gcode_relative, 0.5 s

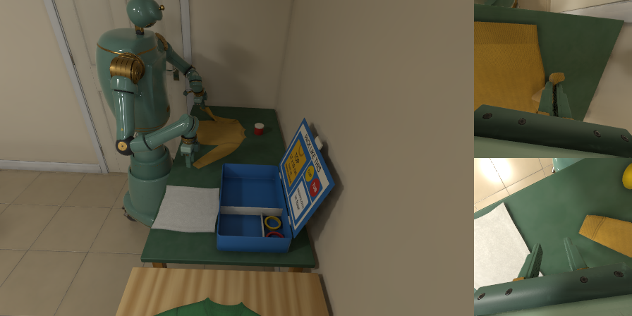R 325 -344 851, -1 0 -100, 15 99 -1, 40. L 319 232 871, 15 37 -92, 16 91 39, 4. Base. Camera 521 -1303 1597, 2 80 -59, 100 1 5

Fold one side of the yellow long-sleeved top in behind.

T2 G91 G1 X-6.0 Y-49.7 Z-18.9 A6.2 B4.5 C-0.9 S6.6
